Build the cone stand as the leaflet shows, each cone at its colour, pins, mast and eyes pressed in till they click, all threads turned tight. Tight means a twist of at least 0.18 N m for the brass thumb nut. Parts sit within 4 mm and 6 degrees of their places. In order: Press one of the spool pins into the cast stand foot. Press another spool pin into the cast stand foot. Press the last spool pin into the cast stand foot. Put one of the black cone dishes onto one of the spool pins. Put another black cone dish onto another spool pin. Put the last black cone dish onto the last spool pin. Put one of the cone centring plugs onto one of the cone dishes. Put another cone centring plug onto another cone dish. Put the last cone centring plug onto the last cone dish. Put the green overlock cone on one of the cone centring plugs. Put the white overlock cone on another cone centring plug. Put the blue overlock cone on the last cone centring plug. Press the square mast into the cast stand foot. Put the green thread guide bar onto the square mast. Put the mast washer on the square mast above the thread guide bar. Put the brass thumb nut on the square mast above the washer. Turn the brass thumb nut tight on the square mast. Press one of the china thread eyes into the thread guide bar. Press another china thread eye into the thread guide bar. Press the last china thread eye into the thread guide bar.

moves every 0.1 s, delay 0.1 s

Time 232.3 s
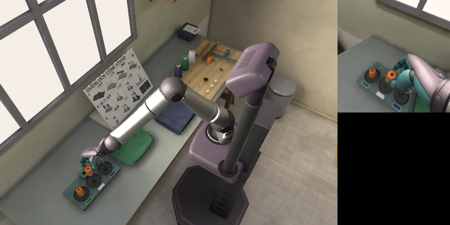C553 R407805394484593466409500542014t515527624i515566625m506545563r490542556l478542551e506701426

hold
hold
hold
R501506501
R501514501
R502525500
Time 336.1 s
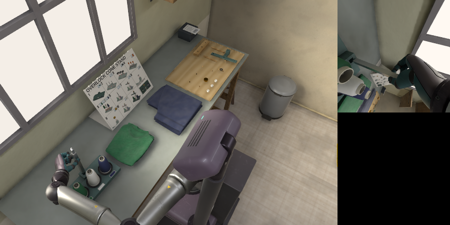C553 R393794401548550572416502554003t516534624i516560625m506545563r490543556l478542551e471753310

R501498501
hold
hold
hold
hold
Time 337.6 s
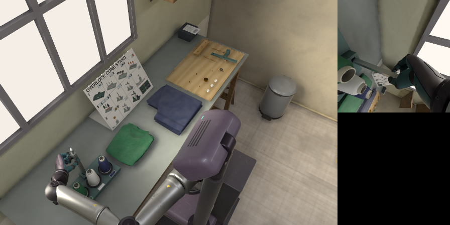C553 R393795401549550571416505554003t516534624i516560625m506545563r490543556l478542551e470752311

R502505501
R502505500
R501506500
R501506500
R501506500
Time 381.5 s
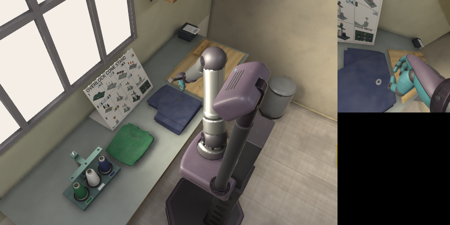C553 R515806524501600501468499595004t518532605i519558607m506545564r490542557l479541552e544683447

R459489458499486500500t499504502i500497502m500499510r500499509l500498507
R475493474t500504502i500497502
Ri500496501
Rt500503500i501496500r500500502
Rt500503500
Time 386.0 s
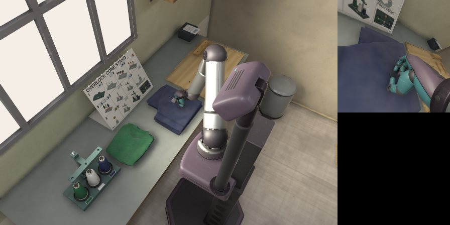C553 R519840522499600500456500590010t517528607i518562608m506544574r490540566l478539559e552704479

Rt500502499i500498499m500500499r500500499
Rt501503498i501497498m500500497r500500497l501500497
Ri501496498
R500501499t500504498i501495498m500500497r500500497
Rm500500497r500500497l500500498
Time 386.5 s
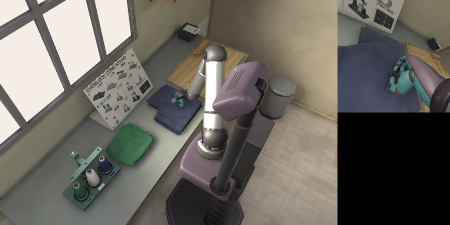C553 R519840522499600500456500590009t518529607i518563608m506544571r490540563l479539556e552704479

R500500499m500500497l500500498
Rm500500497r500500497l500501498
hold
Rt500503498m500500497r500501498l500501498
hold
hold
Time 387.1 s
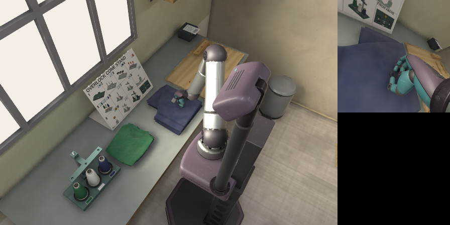C553 R519839522499600500456500590009t518529607i518563608m506544565r490541559l478541553e552704479

Rm500501499r500501498l500501499
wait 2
R500496499
R500493499
R500490500
R501488499
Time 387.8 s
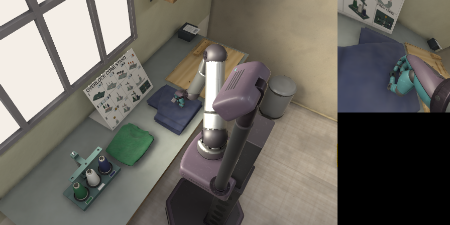C553 R519838522499600500456500590009t518529607i518563608m506545565r490542557l478541552e552703478

R500484499500499500500
R498479496
R492472491500497500500
R485467484500496500500
R474464475500494500500
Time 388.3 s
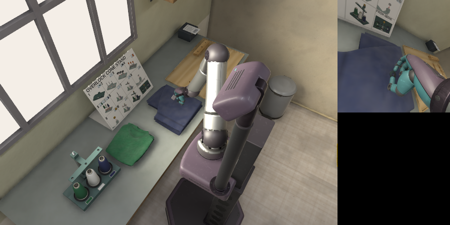C553 R516828520499600500454500589009t518529607i518563608m506545565r490542557l478541552e552696470

R466466466500493500500
R459470460500492500500
R456474457500491500500
R455478456499490500500
R454480455499490500500
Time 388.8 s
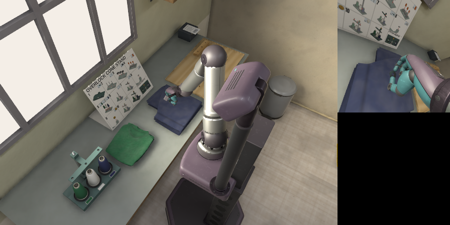C553 R501817506500600500445500584009t518529607i518563608m506545565r490542557l478541552e543686452

R454481455500489500500
R454481455500489500500
R454481455500488500500
R454481455499488500500
R454481455500487500500
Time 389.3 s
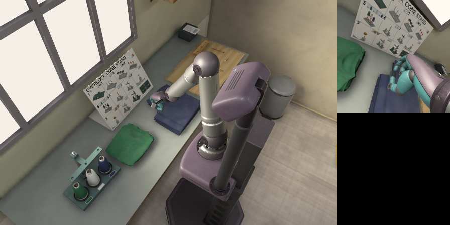C553 R479808485500600500431500572009t518529607i518563608m506545565r490542557l478541552e535681436

R453481455500487501500
R453481455500487501500t499502498
R454481455499487500500
R454480455499487500500
R454481454499487500500
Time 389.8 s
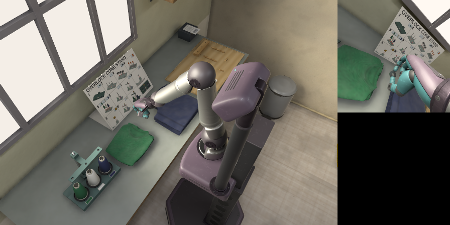C553 R461801468500600499419500559009t517529607i518563608m506545565r490542557l478541552e530680421

R454481454500487501500
R454481455500487501500
R454481455500487501500
R455481455500487500500
R455481455500487500500
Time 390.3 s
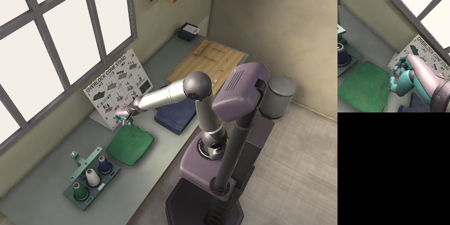C553 R441793448500600499410500543009t517529607i518563608m506545565r490542557l478541552e525682411

R455480456500488500500
R455481456499488501500
R455481456499489501500
R455481456499489501500e480510485
R455481456500490500500e478512482
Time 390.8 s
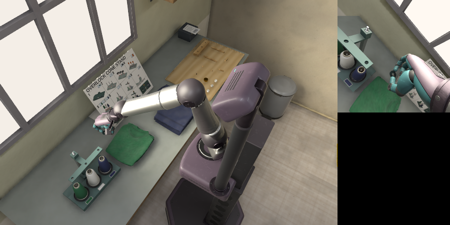C553 R421785429500600499403500526009t517529607i518563608m506545565r490542557l478541552e518685406

R454481455500490500500
R455482456500491500500
R458485459500493501500
R463490463500494501500
R470498470500496501500
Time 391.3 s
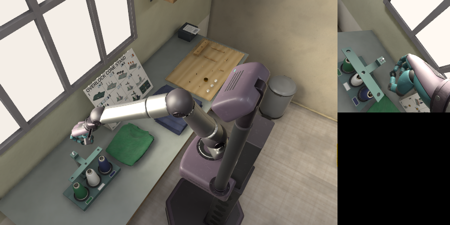C553 R401778410500600499401501513009t517529607i518563608m506545565r490542557l478541552e508691399

R478504478499497501500
R488507487499498501500
R495507494
hold
hold
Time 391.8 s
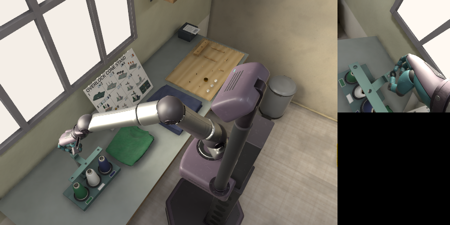C553 R393780403500600499400500509009t517529607i518563608m506545565r490542557l478541552e503695397

hold
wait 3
R502499502
hold
hold
hold
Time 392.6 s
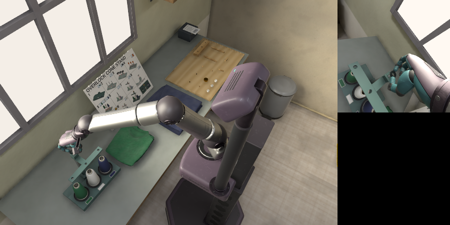C553 R393781403500600499400500509009t517529607i518563608m506545565r490542557l478541552e503695397

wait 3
R502499500501500500500
R503500500
R503501500
R503503500
R502503500
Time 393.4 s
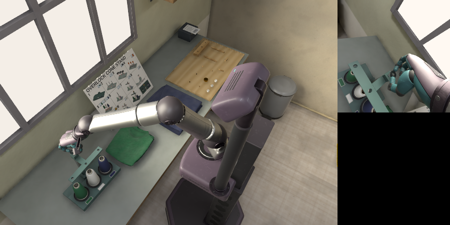C553 R394781403500600500400500509009t517529607i518563608m506545565r490542557l478541552e503695397

R502505500
R501505500
R502506500
R502506500
R502507501
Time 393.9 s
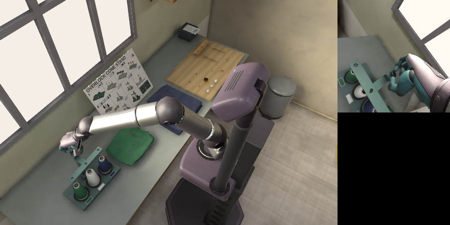C553 R394784403500600500400500509009t517529606i518563608m506545565r490542557l478541552e502696397

hold
hold
hold
hold
Rt499501499i501496498
Rt500501500i500499500
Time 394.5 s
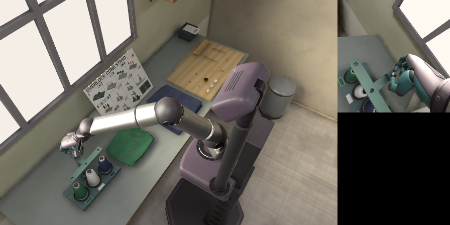C553 R394785403500600500400500509009t517529606i518563608m506545565r490542557l478541552e502696397

R501498500t500498500i500502500
R501497500t500496501i499504500
R501496500t499493500i499508499m500500501r500500501l500500501
R502495500t500495500m500499505r500499504l500500503
R502493500m500499507l501498505
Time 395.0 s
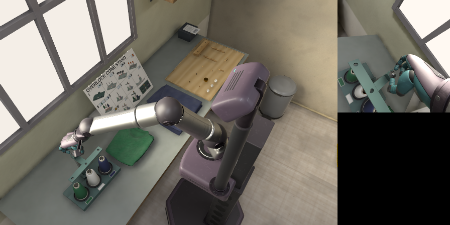C553 R394784403500600500400500509019t517523607i517571608m506544568r490541560l478541554e502696397

R502493500m500499507l500499503
Rr500500502
Rm500500502r500500502l500500502
Rm500500501
Rr500500502
Rm500500501r500500502l500500501
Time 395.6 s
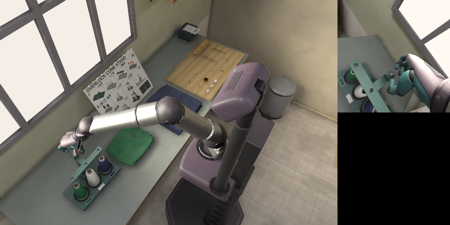C553 R394783403500600500400500509020t517523607i517571608m506543574r490541564l478540558e503695397

hold
Rt500498504i500503506m500500505
Rt500490513i501514515m499505522
Rt502477516i503526516m498528543r500500501l501499501
Rt498470511i506528509m498552543r500499501
Rt499477503i505515502m499555525
Rt498489500i504506499m502533506
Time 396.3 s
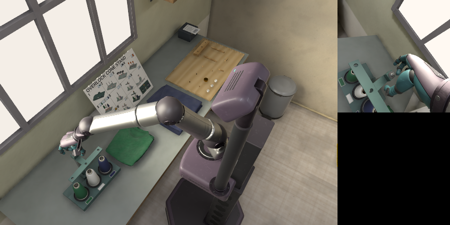C553 R394783403500600500400500509090t516492624i522604625m504590625r490540566l479539559e503695397

Rt499496499i502502499m502516500
hold
hold
hold
hold
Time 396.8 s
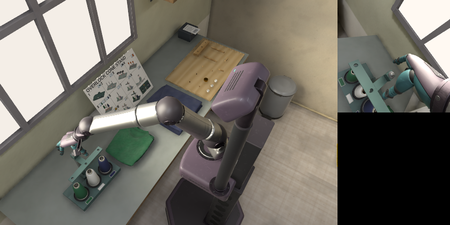C553 R394783403500600500400500509096t515489623i523602626m506606625r490540566l479539560e503695397

Rt500499500
hold
hold
hold
R502492501t500506502i500497500m500494500
R503485502t500512502i500491500m500488500
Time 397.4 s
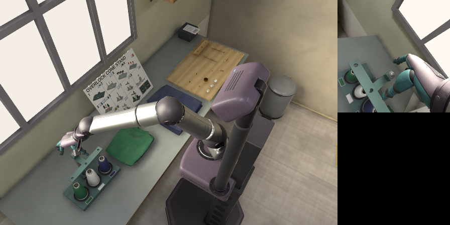C553 R394782403500600500400500509095t515490624i523598627m506603625r490540566l479539560e503695397

R508480508t500511501m500488500
R516483515t500511500i500495498m500488500
R527490526500501500500t499509499i500493499m500488500
R536496535500502500500t499510500i500490500m500488500
R543502543500503500500t500512500i501488500m500488500
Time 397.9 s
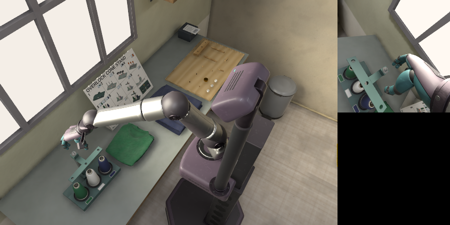C553 R401777410500600500401500510063t515507624i523586626m506584625r490540566l479539560e510690401

R547507547500503500500t500511500i500489500m500493500
R549510549500503500500t500509500i500495500m500495500
R550512549500503500500t500503500i500496500m500496500
R550512549500503500500t500502500
R550512549500504500500t500502500i500496500
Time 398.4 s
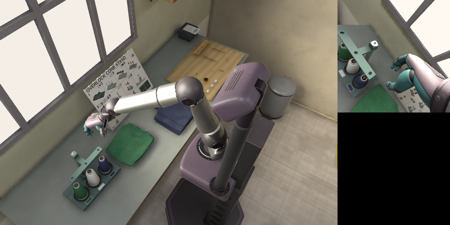C553 R421781431499600500401499515042t515518625i524575626m506575625r490540566l479539560e522683412

R550511549500504500500t500499500i500499500e525492519
R551512549500504500500t500501500
R550512549500504499500
R551512550501504499500
R550512550501504499500
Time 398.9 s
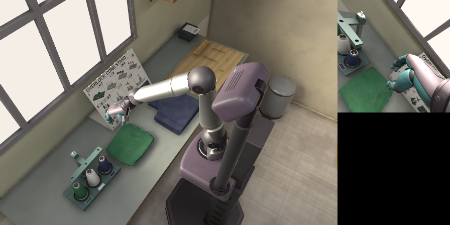C553 R442787452500600500402500521040t515519625i524574626m506574625r490540566l479539560e532680421

R550512550500505500500
R550512550500505500500
R550512550500505500500
R550512549501504500500
R550513549500504500500
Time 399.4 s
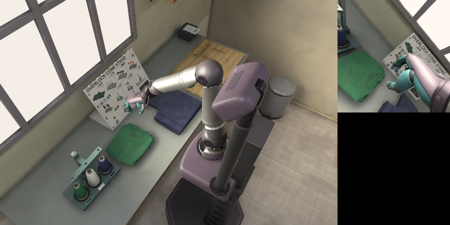C553 R465792476499600500404499528040t515519625i524574626m506574625r490540566l479539560e539679428

R550512549500505500500
R550512549500505499500
R551512549500505499500e497504520
R550513549501505499500
R550513549501505500500
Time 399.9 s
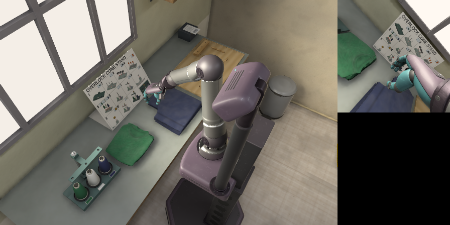C553 R484797495500600500406500534040t515519625i524574626m506574625r490540566l479539560e539681436

R550512549501505500500
R550512549500505500500
R550512549500505500500
R550513549500505500500
R550512548500505500500
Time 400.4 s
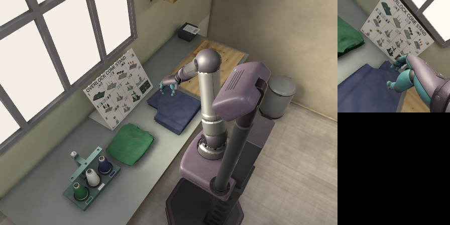C553 R507803518500600500409500542040t515519625i524574626m506574625r490540566l479539560e539685450

R549512548500505500500
R549512548501505499500
R550512549501505499500e507522537
R550512548501504500500e508525538
R549512548500504500500e511527538
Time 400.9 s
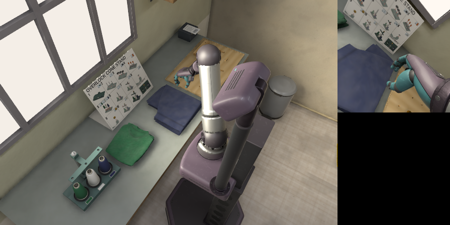C553 R526808537500600500412500548040t515519625i524574626m506574625r490540566l479539560e542694467

R549512548500504500500e514529537
R549512548500504500500
R549512548501504500500
R549514548501504500500
R549516547501504500500
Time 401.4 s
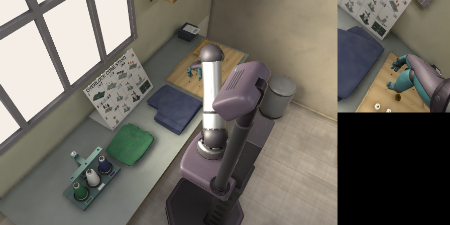C553 R547814559500600500415500552040t515519625i524574626m506574625r490540566l479539560e549708482

R546521544
R542526540501503500500
R534530532
R524531523501502499500e514540520
R514527513e507530514
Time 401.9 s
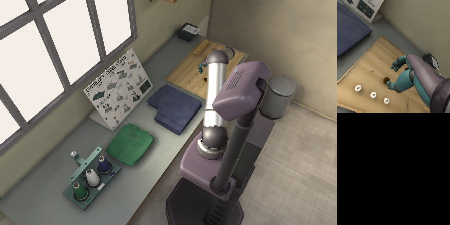C553 R564825575500600500417500556040t515519625i524574626m506574625r490540566l479539560e560727494

R506521505501501500500
R502512501
hold
hold
hold
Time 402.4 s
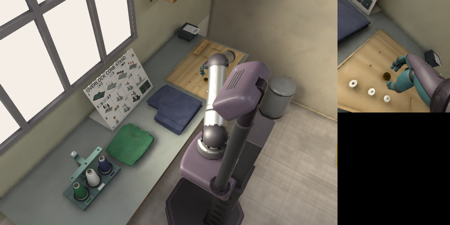C553 R565831577500600501417500556040t515519625i524574626m506574625r490540566l479539560e561732497

hold
hold
R500499498
R499499497
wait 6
R500504499
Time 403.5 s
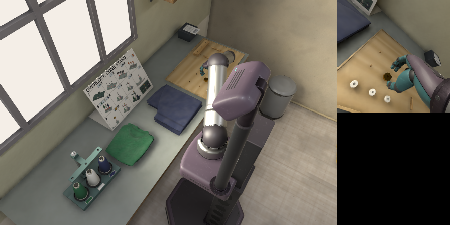C553 R565831577500600501417500556040t515519625i524574626m506574625r490540566l479539560e560731496

R500510499499501499500
R500516499
R500519499
R500517498
R500513498
